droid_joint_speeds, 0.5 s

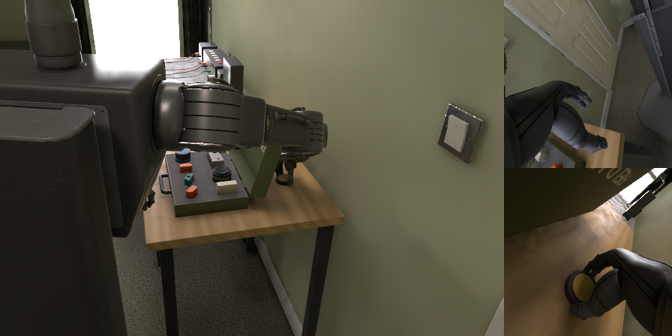R joints 64 38 -94 34 129 -34 -56, 641 -371 812, 0 0 -100, 89 45 0, 54, tips 13 5 105, 20 72 106, 5 71 105, -9 34 55, -17 33 50. L joints 71 38 -99 129 83 -48 -33, 279 -1 937, 3 -5 -100, 45 89 -3, 59, tips 13 -4 105, 20 -75 105, 5 -75 106, -9 -34 56, -18 -33 50. Torso joints 784. Base. Camera -505 -296 1485, 87 3 -49, 5 -100 4

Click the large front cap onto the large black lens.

[0.00, 0.00, 0.00, 0.00, 0.00, 0.00, 0.00, 0.55, -0.001, 0.019, -0.002, -0.002, -0.017, -0.001, 0.000, -0.013, -0.002, 0.000, 0.000, -0.007, 0.002, 0.000, -0.004, 0.00, 0.00, 0.00, 0.00, 0.00, 0.00, 0.00, 0.28, 0.000, 0.000, 0.000, 0.000, 0.000, 0.000, 0.000, 0.000, 0.000, 0.000, 0.000, 0.000, 0.000, 0.000, 0.000, 0.000, 0.000, 0.000, 0.000]
